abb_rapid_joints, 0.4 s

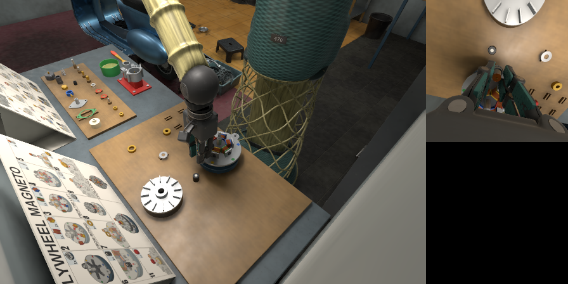R joints 124 19 42 106 -62 -52 83, 708 -35 92, 1 0 -100, -33 -94 -1, 20. Torso joints 683. Base. Camera 1115 208 655, -60 -30 -74, -48 88 3
MoveAbsJ [123.6,19.0,42.5,105.7,-62.2,-51.6,82.7], vmax, fine, tool0;
g_MoveTo 20.3;
Set_torso [682.7];
Set_base [0.0,0.0,0.0];

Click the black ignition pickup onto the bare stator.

MoveAbsJ [123.8,20.5,45.9,103.4,-61.0,-56.6,70.4], vmax, fine, tool0;
g_MoveTo 33.3;
Set_torso [681.8];
